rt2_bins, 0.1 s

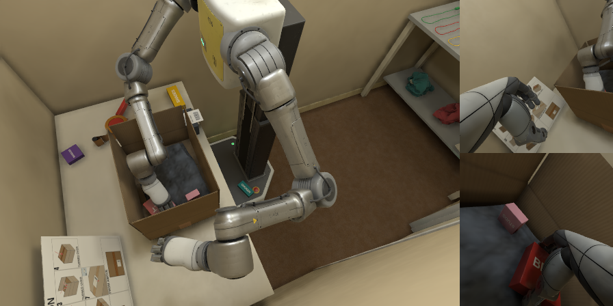R 460 281 836, 16 1 -99, -32 95 -4, 92, tips 10 -3 134, 25 105 136, 7 104 135, -11 105 131. L 439 540 1123, 22 -13 -97, -83 49 -26, 50, tips 13 -18 134, 24 -83 135, 7 -84 135, -12 -84 131. Base. Camera 365 700 1886, -21 -44 -87, -92 39 2

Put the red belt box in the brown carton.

0 128 128 128 128 128 128 26 128 128 128 128 129 128 128 128 128 128 128 128 128 128 128 128 128 128 131 128 128 128 128 128 128 128 128 128 128 128 128 128 128 128
